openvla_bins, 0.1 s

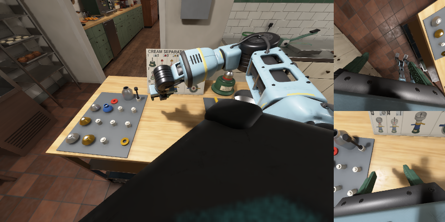R -36 -78 616, -12 22 97, 97 -20 17, 75. L -569 177 138, 0 67 74, 77 -48 43, 110. Base. Head -40 48. Camera 1381, 0 -67 -74

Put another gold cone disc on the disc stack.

108 138 123 128 123 123 173 128 128 128 128 128 128 255 128 128 128 128 128
